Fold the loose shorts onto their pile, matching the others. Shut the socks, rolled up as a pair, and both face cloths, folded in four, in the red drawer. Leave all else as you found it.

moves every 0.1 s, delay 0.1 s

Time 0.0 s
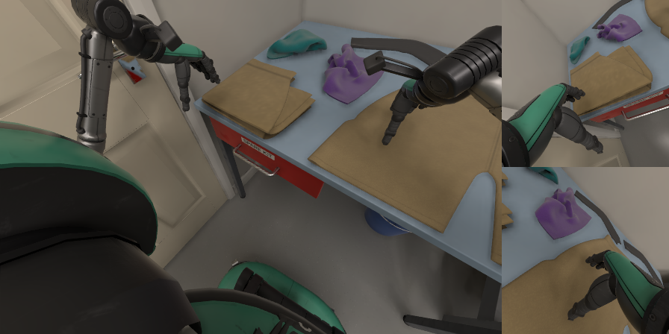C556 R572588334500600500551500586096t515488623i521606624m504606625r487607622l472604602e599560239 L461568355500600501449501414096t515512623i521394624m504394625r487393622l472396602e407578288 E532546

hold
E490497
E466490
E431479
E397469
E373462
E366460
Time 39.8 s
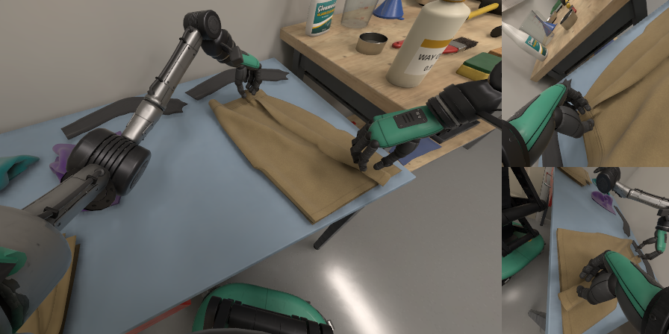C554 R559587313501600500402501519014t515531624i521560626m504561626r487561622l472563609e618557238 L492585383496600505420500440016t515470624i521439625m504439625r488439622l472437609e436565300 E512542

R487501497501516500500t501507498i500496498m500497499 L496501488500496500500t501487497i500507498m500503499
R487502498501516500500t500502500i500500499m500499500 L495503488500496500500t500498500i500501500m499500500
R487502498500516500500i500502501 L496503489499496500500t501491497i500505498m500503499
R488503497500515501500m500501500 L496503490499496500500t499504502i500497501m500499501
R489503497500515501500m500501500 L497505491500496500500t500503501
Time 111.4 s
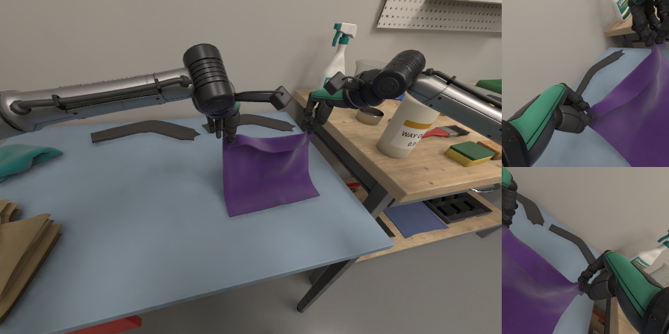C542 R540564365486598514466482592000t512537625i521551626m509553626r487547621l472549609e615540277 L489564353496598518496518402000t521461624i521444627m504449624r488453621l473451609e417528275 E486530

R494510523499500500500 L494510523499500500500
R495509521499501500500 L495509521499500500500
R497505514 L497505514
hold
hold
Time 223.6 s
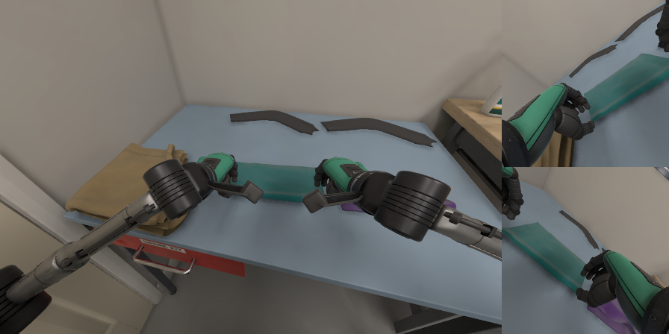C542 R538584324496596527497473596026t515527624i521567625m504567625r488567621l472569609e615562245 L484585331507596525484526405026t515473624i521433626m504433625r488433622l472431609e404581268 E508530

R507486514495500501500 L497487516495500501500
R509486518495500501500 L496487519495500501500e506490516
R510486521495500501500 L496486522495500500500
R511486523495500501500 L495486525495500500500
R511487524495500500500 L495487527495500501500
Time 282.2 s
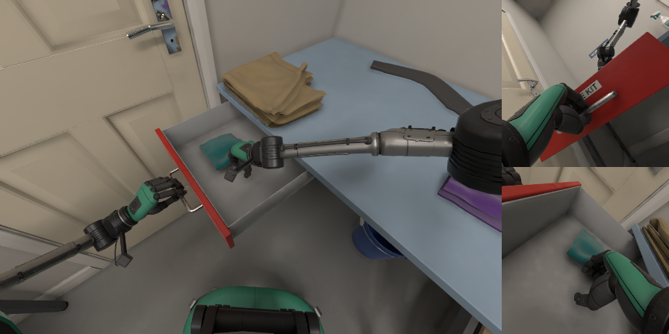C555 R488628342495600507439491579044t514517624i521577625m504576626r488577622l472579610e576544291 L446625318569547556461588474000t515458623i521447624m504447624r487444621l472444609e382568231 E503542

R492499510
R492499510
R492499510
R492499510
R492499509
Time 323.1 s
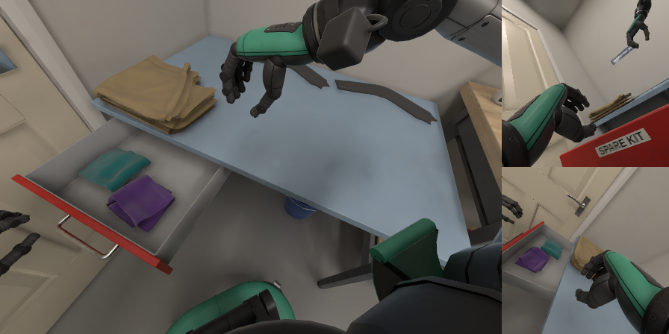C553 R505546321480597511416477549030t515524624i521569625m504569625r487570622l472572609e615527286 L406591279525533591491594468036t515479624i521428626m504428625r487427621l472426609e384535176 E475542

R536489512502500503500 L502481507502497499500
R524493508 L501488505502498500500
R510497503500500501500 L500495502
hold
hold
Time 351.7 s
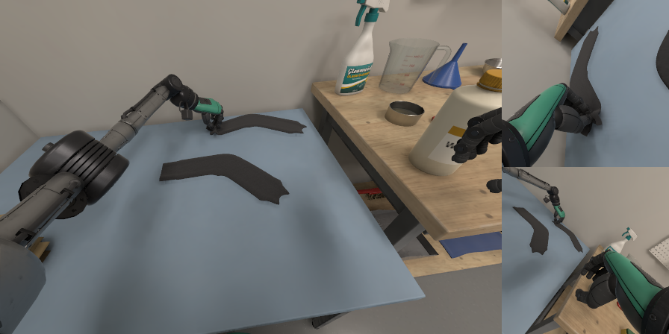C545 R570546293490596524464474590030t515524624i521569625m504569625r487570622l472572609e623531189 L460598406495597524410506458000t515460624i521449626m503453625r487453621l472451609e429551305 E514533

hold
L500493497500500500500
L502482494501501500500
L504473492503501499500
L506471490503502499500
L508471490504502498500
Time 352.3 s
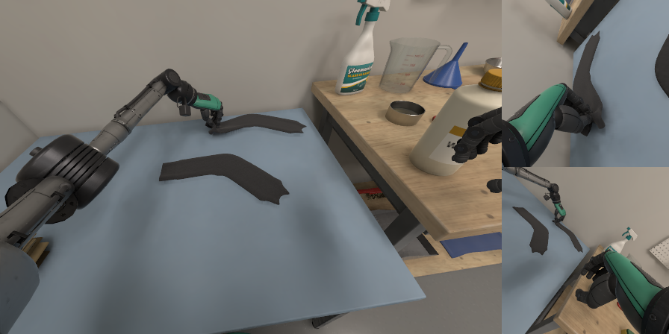C545 R570546293490597524464474590030t515524624i521569625m504569625r487570622l472572609e623531189 L461591404496596526409507458000t515460624i521449626m503453625r487453621l472451609e422552302 E514533

L510473491504502498500
L511474491504502498500
L512474491504503499500
L513474491505503499500
L514475491505502499500
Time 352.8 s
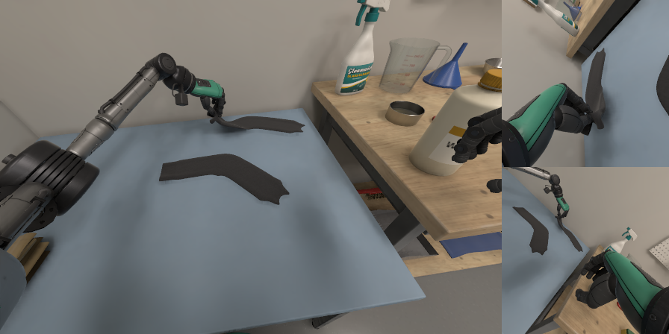C545 R570546293490596524464474590030t515524624i521569625m504569625r487570622l472572609e623531189 L466578399499594533408512463000t515460624i521449626m503453625r487453621l472451609e416552300 E514533

L515475491505502498500
L515475491504503498500e494494499
L514475490504503499500
L514475490503503499500
L514476489503503499500
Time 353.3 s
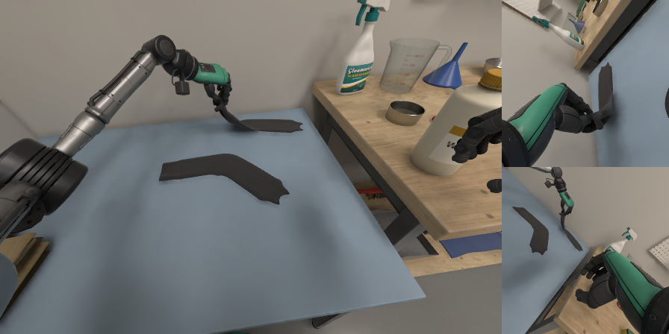C545 R570546293490597524464474590030t515524624i521569625m504569625r487570622l472572609e623531189 L474565395502591541407517468000t515460624i521449626m503453625r487453621l472451609e414550300 E514533

L515476489502503498500
L515476489502503498500
L515476489502504498500
L515477488503504499500
L515477488503504499500
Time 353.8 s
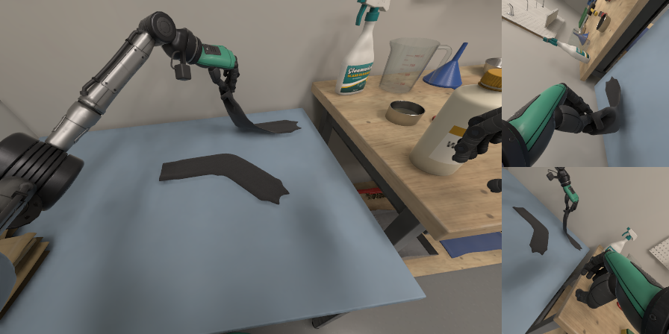C545 R570546293490596524464474590030t515524624i521569625m504569625r487570622l472572609e623531189 L482553390507589544406520474000t515460624i521449626m503453625r487453621l472451609e414547300 E514533

L515477488503503499500
L516477488502503498500
L516477488502504499500
L516477488502504499500
L517478488502505500500
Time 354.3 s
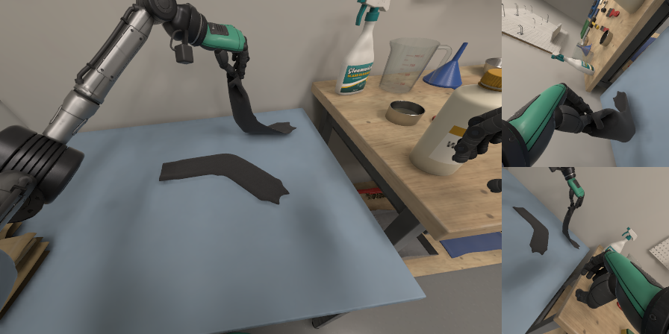C545 R570546293490596524464474590030t515524624i521569625m504569625r487570622l472572609e623531189 L490542384512587548405523481000t515460624i521449626m503453625r487453621l472451609e416545302 E514533

L517479488502505500500
L517478488501506500500
L517478488501506500500
L517478488501505500500
L517481488501505500500
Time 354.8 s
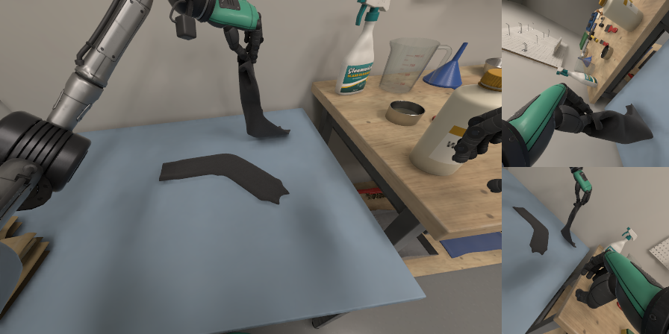C545 R570546293490596524464474590030t515524624i521569625m504569625r487570622l472572609e623531189 L498531378516586549403523491000t515460624i521449626m503453625r487453621l472451609e421540304 E514533

L511488492
hold
L500499500
hold
hold
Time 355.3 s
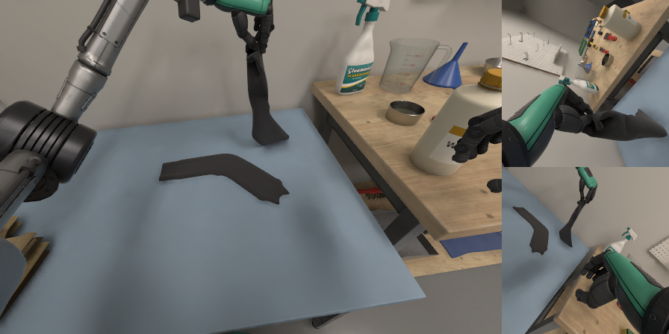C545 R570546293490596524464474590030t515524624i521569625m504569625r487570622l472572609e623531189 L502527376518586549403523494000t515460624i521449626m503453625r487453621l472451609e423539305 E514533

R500498499 L500497499501500500500
R500491499e499487496 L499490498e503496498
R500482498501500500500e498474494 L499480498e508489496
R499474498e498466494 L499471498501500499500e512482495
R499470498e499467497 L500470498e514480495
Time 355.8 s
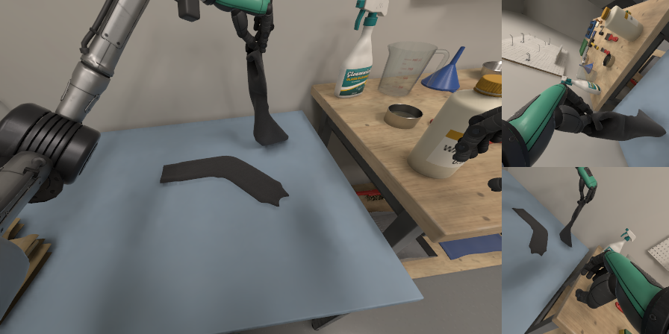C544 R571545295490596525465473589030t515524624i521569625m504569625r487570622l472572609e623529190 L503525378518585550403524494000t515460624i521449626m503453625r487453621l472451609e427541307 E514533

R500474499e500471499 L500475499e512480495
R501477501e500473499 L500479501e510479494
R500479501e500473499 L500480502e509478494
R500480501e500472500 L500481501e510479494
R500485501500500499500e499472498 L500487501500500501500e509483493
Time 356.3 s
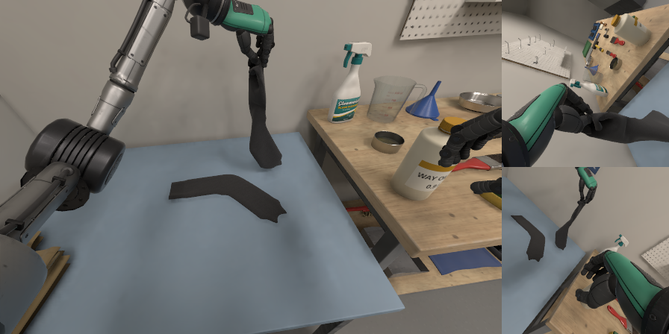C541 R572547300490596525465473590030t515524624i521569625m504569625r487570622l472572609e624528194 L505527383519585550403524495000t515460624i521448626m503453625r487453621l472451609e433543310 E514533

Re499481499 L501495501e508492496
R500500501499500500500 L501501501
L500504501499500500500
hold
hold
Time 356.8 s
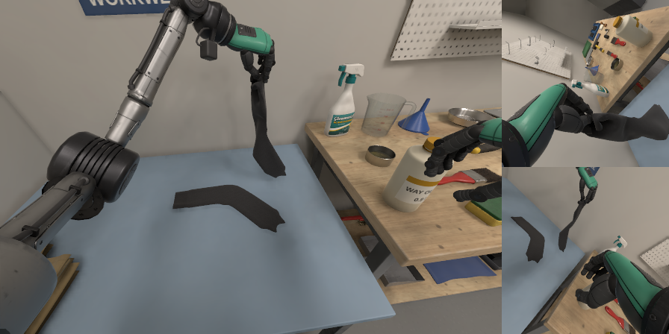C539 R573551303490597524465474590030t515524624i521569625m504569625r487570622l472572609e625529197 L505532386518585549403523495000t515460624i521448626m503453625r487453621l472451609e436547311 E514533

hold
L500498499
hold
hold
hold
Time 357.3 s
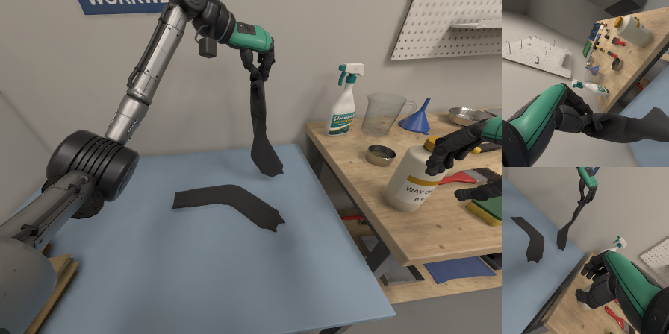C539 R573550303490597524465474590030t515524624i521569625m504569625r487570622l472572609e625529197 L505532386518585549403524495000t515460624i521448626m503453625r487453621l472451609e436547311 E514533

hold
hold
hold
hold
hold
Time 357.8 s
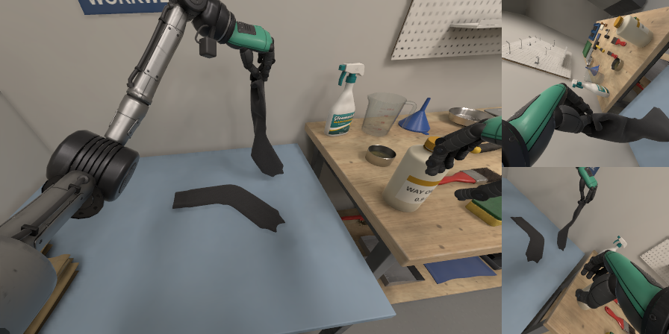C539 R573550303490597524465474590030t515524624i521569625m504569625r487570622l472572609e625529197 L505531386518585549403524495000t515460624i521448626m503453625r487453621l472451609e436547311 E514533

hold
hold
hold
hold
hold
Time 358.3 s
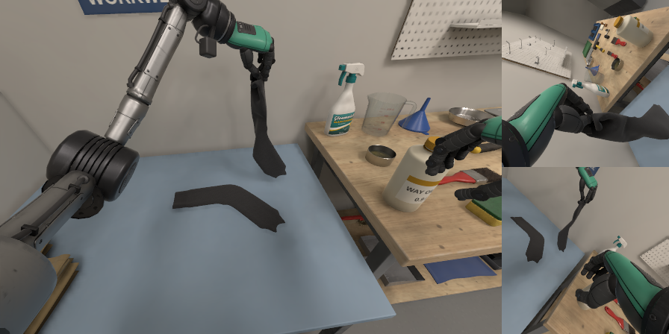C539 R573550303490597524465474590030t515524624i521569625m504569625r487570622l472572609e625529197 L505531386518585549403524495000t515460624i521448626m503453625r487453621l472451609e436547311 E514533

hold
hold
hold
hold
hold
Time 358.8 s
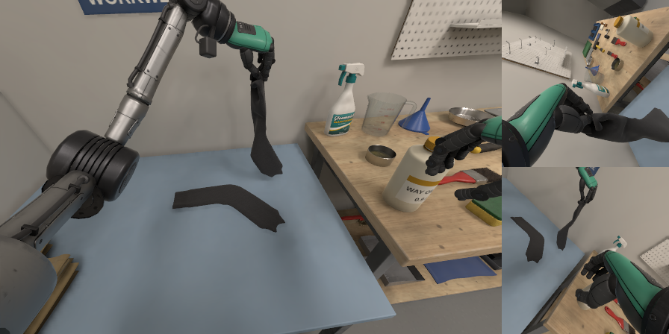C539 R573550303490597524465474590030t515524624i521569625m504569625r487570622l472572609e625529197 L505531386518585549403524495000t515460624i521448626m503453625r487453621l472451609e436547311 E514533

hold
L501499497501504501500
L503499493502508502500
L504499491502511503500
L504500492503511503500
L504500492503511503500
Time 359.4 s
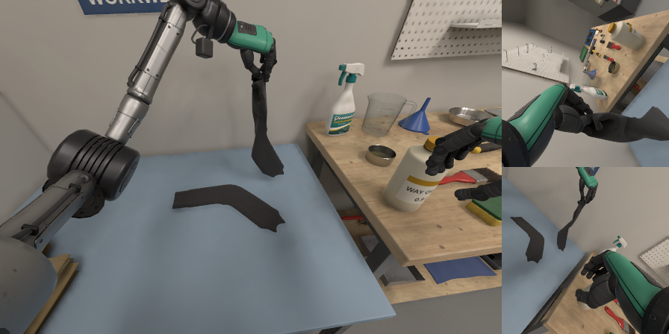C539 R573550303490597524465474590030t515524624i521569625m504569625r487570622l472572609e625529197 L507531384521585549402521506000t515460624i521448626m503453625r487453621l472451609e437546311 E514533

L504500492502510503500
L504499492502510503500
L504499492502511503500
L504499491503511503500
L504499491502511504500
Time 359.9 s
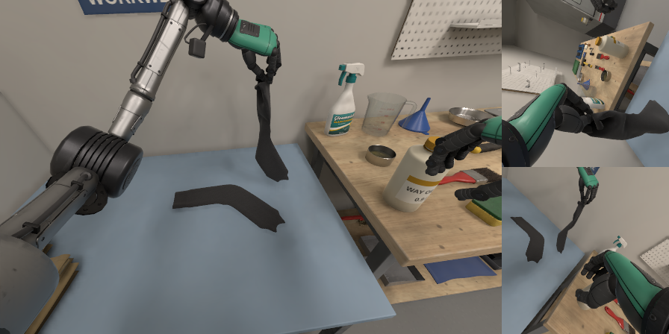C539 R573550303490597524465474590030t515524624i521569625m504569625r487570622l472572609e625529197 L509531380525584549404515524000t515460624i521448626m503453625r487453621l472451609e439545312 E514533

L503500492502510504500
L504500492502510503500
L504500491503511503500
L504499491503511503500
L503499491502511503500
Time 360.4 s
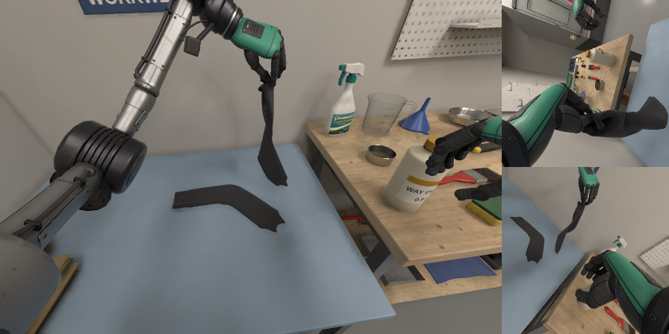C539 R573550303490597524465474590030t515524624i521569625m504569625r487570622l472572609e625529197 L511531375529583548410507542000t516460624i521448626m503453625r487453621l472451609e441543312 E514533

L503500492502510503500
L503500492502510503500
L504500491503511503500
L504499491503511503500
L503499491503510504500
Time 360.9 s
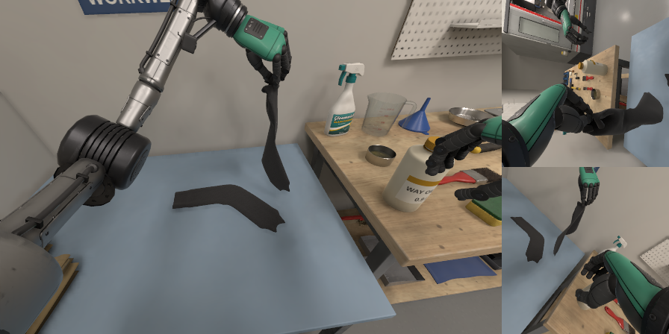C539 R573550303490597524465474590030t515524624i521569625m504569625r487570622l472572609e625529197 L513532371533583546418501558000t516460624i521448626m503453625r487453621l472451609e444541312 E514533

L503499491502510503500
L503500491503511502500
L503500491503511501500
L503499491504510501500
L503499490504510501500
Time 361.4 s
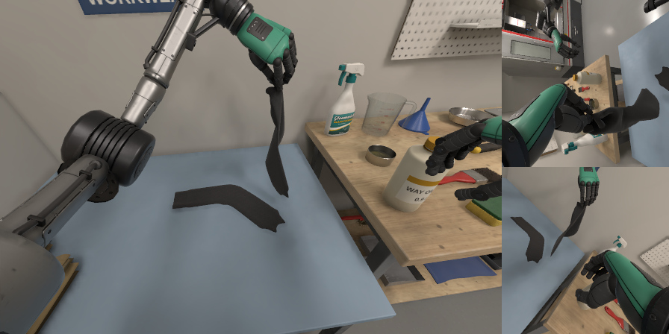C539 R573550303490597524465474590030t515524624i521569625m504569625r487570622l472572609e625529197 L515532367538582543430494571000t516459624i521448626m503453625r487453621l472451609e445540313 E514533

L503500490504511501500
L503500491503511501500
L503500491503511501500
L503500491504510501500
L503500490504510501500
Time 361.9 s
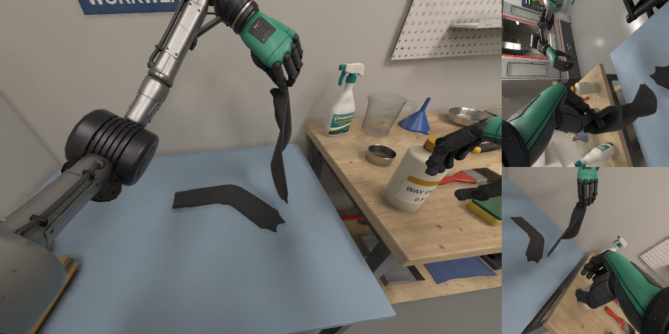C539 R573550303490597524465474590030t515524624i521569625m504569625r487570622l472572609e625529197 L517531362544580541445488582000t516459624i521448626m503453625r487453621l472451609e447540313 E514533

L503500490504511501500e498496500
L502500490504511501500e494494500
L502500491504510501500e496493501
L502500491503510501500e498494500
L503499490503511501500e497493500
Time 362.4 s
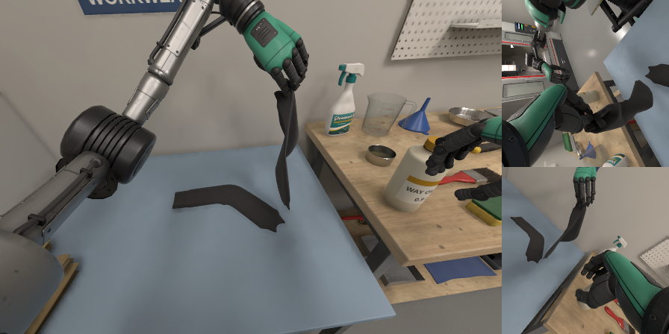C539 R573550303490597524465474590030t515524624i521569625m504569625r487570622l472572609e625529197 L518532357550577539460481590000t516459624i521448626m503453625r487453621l472451609e446538313 E514533

L503499490504511501500e495492500
L503500490504511501500e495492500
L502499490504511501500e498492500
L502500490503511501500e498494499
L503500490503510500500e498493500
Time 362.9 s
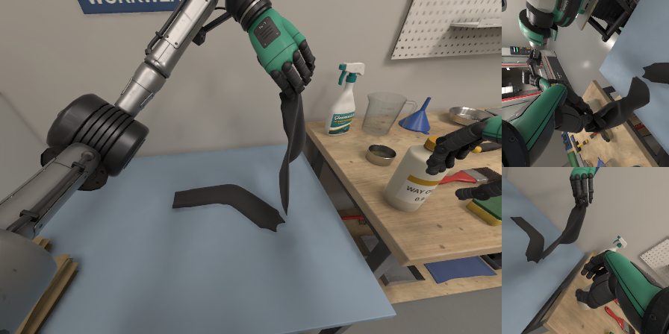C539 R573550303490597524465474590030t515524624i521569625m504569625r487570622l472572609e625529197 L520531352555576534478474594000t516459624i521448626m503453625r487453621l472451609e444534313 E514533

L503500491504510501500e498495499
L502500491504510501500e499494500
L502499493e500496500
L501499497500503500500e500496500
Le499499499
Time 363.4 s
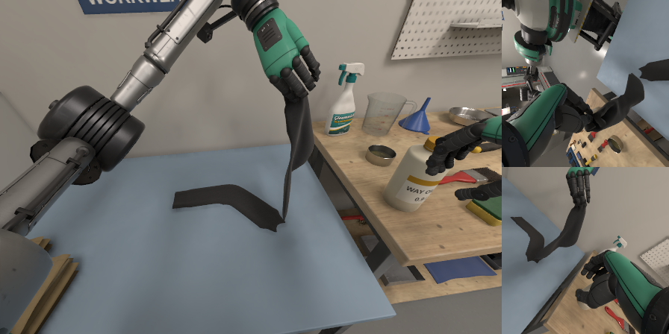C539 R573550303490597524465474590030t515524624i521569625m504569625r487570622l472572609e625529197 L521531348559575530491469595000t516459624i521448626m503453625r487453621l472451609e443531312 E514533

L499500500500500500500
hold
hold
L500500500
hold
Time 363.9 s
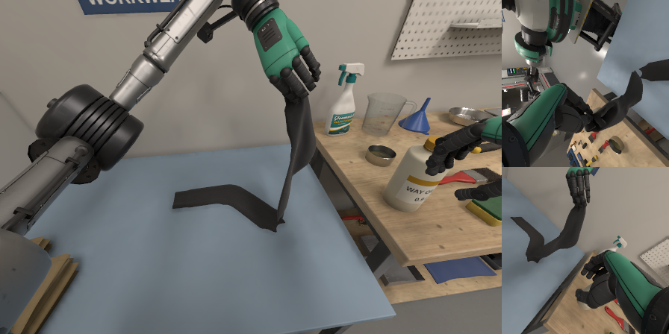C539 R573550303490597524465474590030t515524624i521569625m504569625r487570622l472572609e625529197 L521531348559575529492469595000t516459624i521448626m503453625r487453621l472451609e443531312 E514533

hold
hold
hold
hold
hold
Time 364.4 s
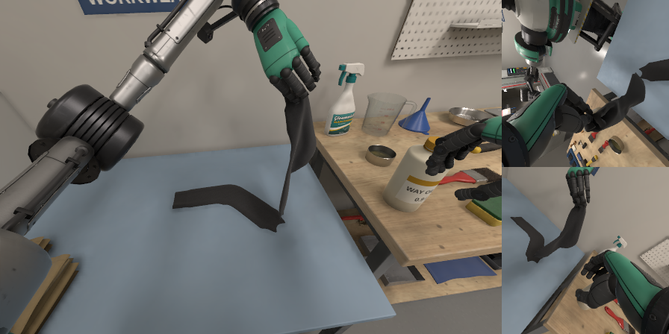C539 R573550303490597524465474590030t515524624i521569625m504569625r487570622l472572609e625529197 L521532348559575529492469595000t516459624i521448626m503453625r487453621l472451609e443531312 E514533

hold
hold
hold
hold
hold
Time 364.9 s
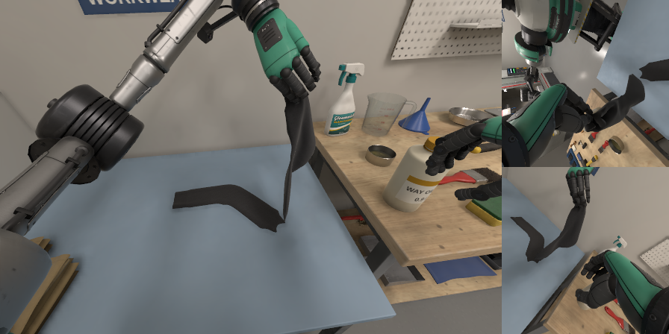C539 R573550303490597524465474590030t515524624i521569625m504569625r487570622l472572609e625529197 L521532348559575529492469595000t516459624i521448626m503453625r487453621l472451609e443531312 E514533

hold
hold
hold
hold
hold
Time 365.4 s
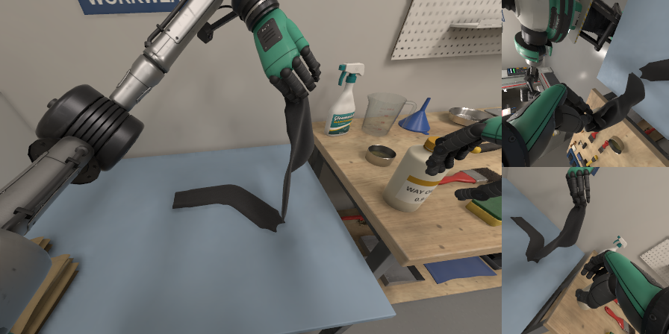C539 R573550303490597524465474590030t515524624i521569625m504569625r487570622l472572609e625529197 L521532348559575529492469595000t516459624i521448626m503453625r487453621l472451609e443531312 E514533

hold
hold
hold
hold
hold
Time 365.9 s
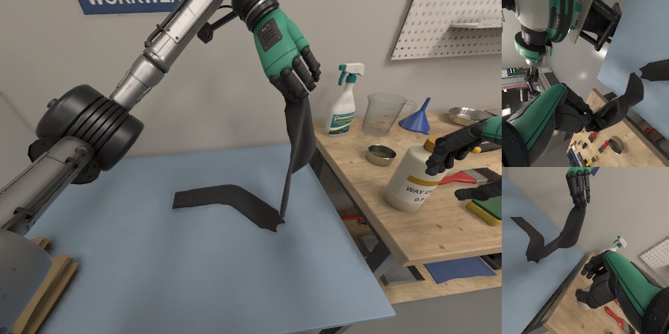C539 R573550303490597524465474590030t515524624i521569625m504569625r487570622l472572609e625529197 L521532348559575529492469595000t516459624i521448626m503453625r487453621l472451609e443531312 E514533

hold
hold
hold
hold
hold
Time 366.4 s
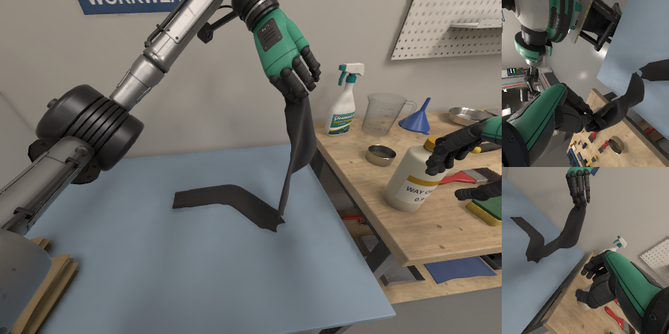C539 R573550303490597524465474590030t515524624i521569625m504569625r487570622l472572609e625529197 L521532348559575529492469595000t516459624i521448626m503453625r487453621l472451609e443531312 E514533

L505504495
L509508491
L509511491
L506510493
L501509497
L496509499499499501500
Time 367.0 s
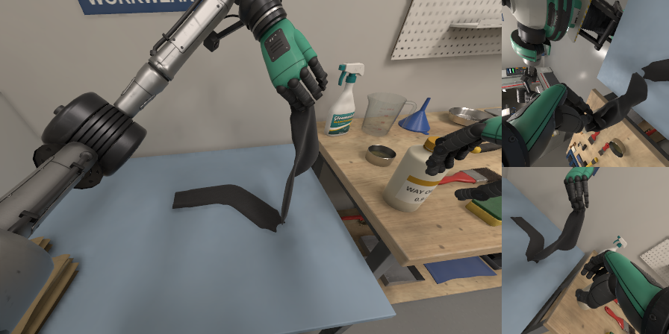C539 R573550303490597524465474590030t515524624i521569625m504569625r487570622l472572609e625529197 L525536345559575530492469595000t516459624i521448626m503453625r487453621l472451609e442535313 E514533

L490508502
L487508503498499501500
L485508503498499501500
L484508503498499502500
L484507503498499502500
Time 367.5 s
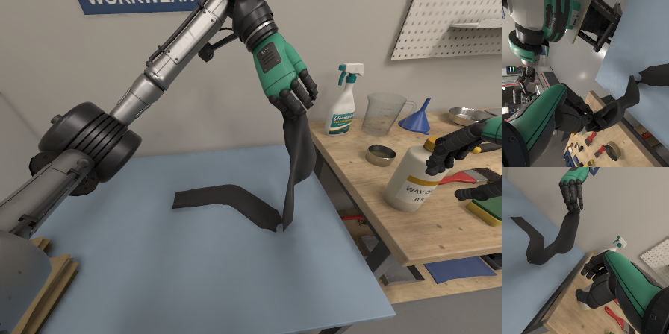C539 R573550303490597524465474590030t515524624i521569625m504569625r487570622l472572609e625529197 L519540346557577529490471595000t516459624i521448626m503453625r487453621l472451609e438538312 E514533

L485508503498498501500
L487509503498496501500
L488509503497495501500
L488508503497495501500
L488509502497495501500
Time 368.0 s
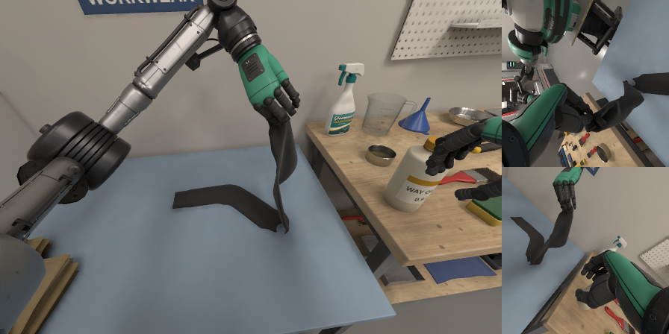C539 R573550303490597524465474590030t515524624i521569625m504569625r487570622l472572609e625529197 L512545347554579529486475596000t516459624i521448626m503453625r487453621l472451609e433541311 E514533

L488509502497495501500
L488509502496495501500
L488509503496495501500
L488509503496495501500
L488510502497495501500
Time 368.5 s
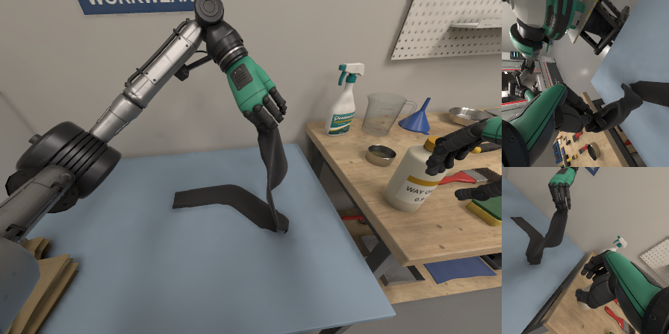C539 R573550303490597524465474590030t515524624i521569625m504569625r487570622l472572609e625529197 L506549349550582529477480595000t516459624i521448626m503453625r487453621l472451609e428544310 E514533

L488509502497494501500
L488509502497494501500
L488509503497494501500e488503496
L489509503496494500500e487503495
L489509503496493500500
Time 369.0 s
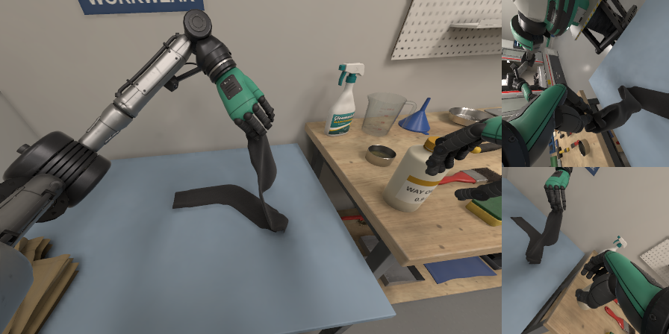C539 R573550303490597524465474590030t515524624i521569625m504569625r487570622l472572609e625529197 L500554350546584529468485594000t516459624i521448626m503453625r487453621l472451609e422546308 E514533

L489510502497492500500
L488510502497491499500
L488510502497490499500
L488509502496491499500
L488509503496491499500
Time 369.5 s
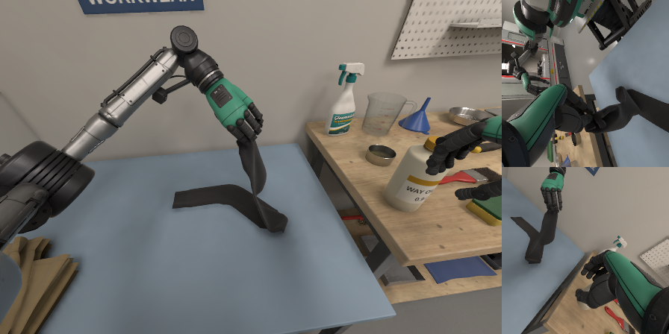C539 R573550303490596524465474590030t515524624i521569625m504569625r487570622l472572609e625529197 L494559351543585531454491588000t516459624i521448626m503453625r487453621l472451609e415550304 E514533

L488510503496491499500
L489510503497491500500
L489510502497491500500
L489509502497491499500
L488509502496490499500
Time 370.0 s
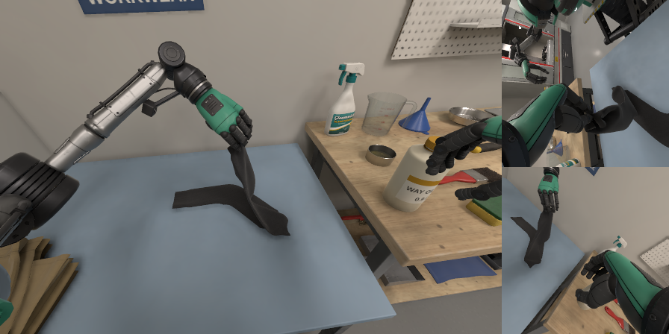C539 R573550303490597524465474590030t515524624i521569625m504569625r487570622l472572609e625529197 L488564353539587532441497581000t516459624i521448626m503453625r487453621l472451609e409552300 E514533

L488509503497490499500
L489510503497491500500
L489510503497491500500
L489510503496491499500
L489510503496491499500
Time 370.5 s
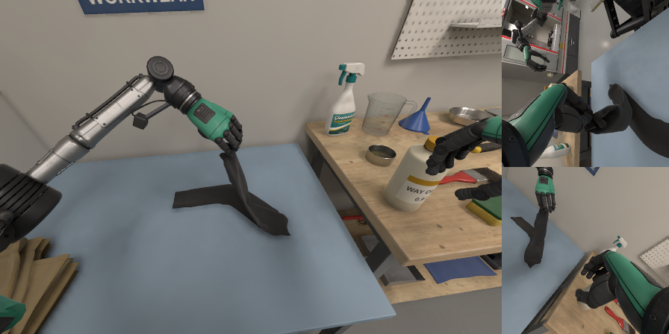C539 R573550303490597524465474590030t515524624i521569625m504569625r487570622l472572609e625529197 L482569354534588533428502570000t516459624i521448626m503453625r487453621l472451609e403554296 E514533

L489510503496491499500
L489509503497491500500
L489509502497491500500
L493506501
hold
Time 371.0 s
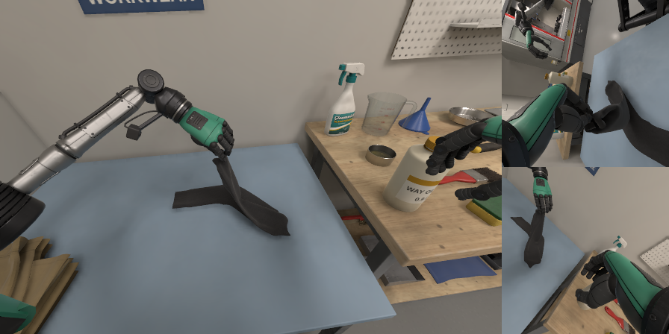C539 R573550303490597524465474590030t515524624i521569625m504569625r487570622l472572609e625529197 L477574356530590532419506558000t516459624i521448626m503453625r487453621l472451609e399555292 E514533

hold
hold
hold
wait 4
L497501505499497499500
L495503510497495498500
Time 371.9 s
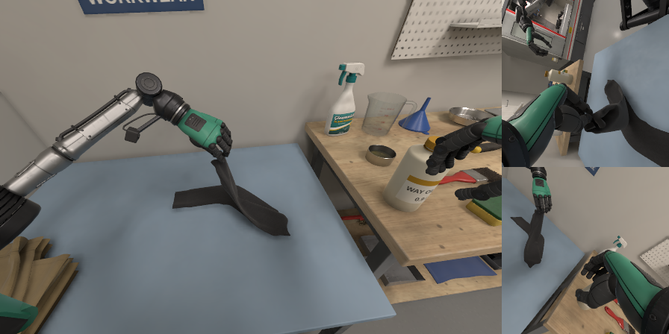C539 R573550303490597524465474590030t515524624i521569625m504569625r487570622l472572609e625529197 L477575356530590533419506558000t516458624i521448626m503453625r487453621l472451609e399555292 E514533

L493504513496494497500
L493505513497494498500e501498501
L493505513497494498500
L493504512497494498500
L493504512497495498500
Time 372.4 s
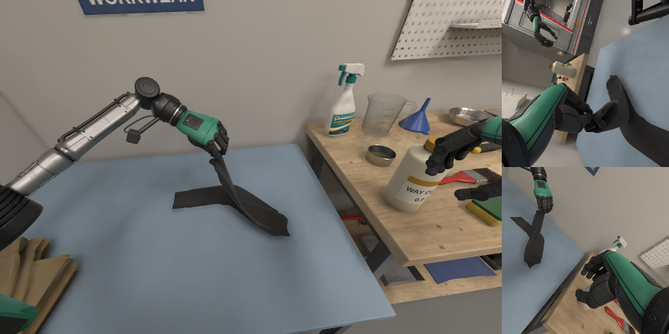C539 R573551303490596524465474590030t515524624i521569625m504569625r487570622l472572609e625529197 L473577362531590530414513548000t515458624i521448626m503453625r487453621l472451609e400555293 E514533

L493504512497495498500
L493505512497494498500
L492505512497494498500
L492505513498495497500
L492505513498495497500
